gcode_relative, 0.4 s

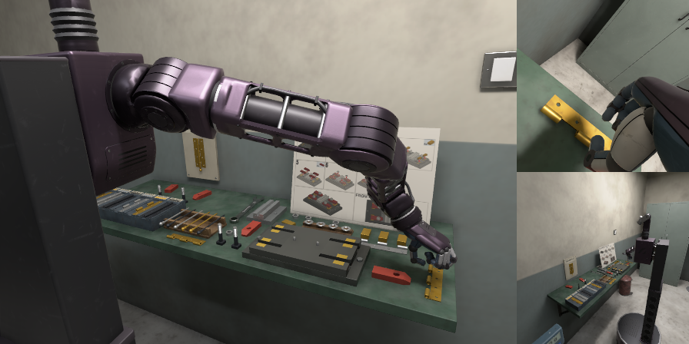R 352 -589 36, 0 -3 -100, -11 -99 3, 11, tips 14 23 90, 14 56 92, 5 36 62, -8 34 55, -18 33 50. Base. Camera -365 -511 469, 87 40 -29, 40 -91 -5

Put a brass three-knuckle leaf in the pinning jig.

G91 G1 X0.4 Y-0.2 Z-13.8 A0.0 B0.0 C0.0 S11.2
